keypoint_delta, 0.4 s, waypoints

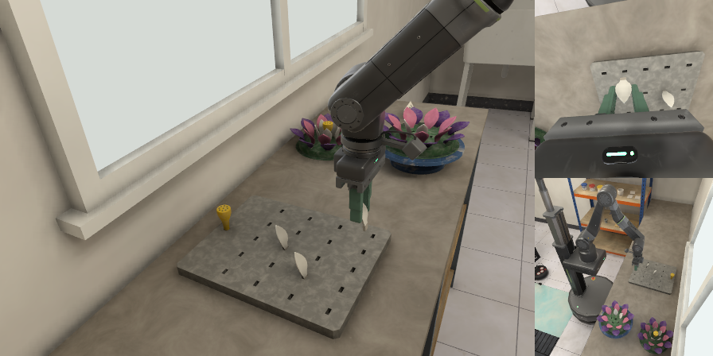R 132 435 613, 0 100 0, -53 0 -85, 27. Base. Camera 547, -4 50 87, 100 8 0

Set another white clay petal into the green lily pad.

R538428566497500497495500513 B500500500
